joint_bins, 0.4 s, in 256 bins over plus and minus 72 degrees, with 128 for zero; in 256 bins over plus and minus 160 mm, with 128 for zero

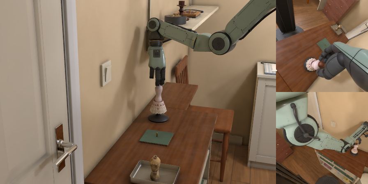R joints 16 34 70 15 -113 -120, 623 -138 213, 11 -33 -94, -29 89 -34, 33, tips 19 30 149, 30 82 150, 8 82 150, -14 48 80. Torso joints 830. Camera 219 1504 713, 28 -90 -32, -95 -30 1

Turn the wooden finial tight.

128 128 129 128 128 128 59 128 132 128 128 125 128 128 124 128 128 128 128 128
